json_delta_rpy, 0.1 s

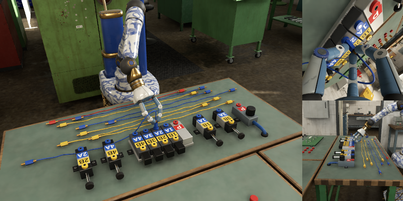R 613 -55 85, 67 16 -72, 70 20 69, 11, tips 0 -18 147, 11 8 145, -9 6 144. Base. Camera 1383 -368 701, -79 31 -53, 39 92 -3

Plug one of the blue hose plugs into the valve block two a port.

{"arm": {"position": {"x": 0.1, "y": 0.1, "z": 0.4}, "grip": 0.00, "index": {"index_x": 1.1, "index_y": -0.6, "index_z": 0.3}, "middle": {"middle_x": -1.1, "middle_y": -1.3, "middle_z": 0.2}}}
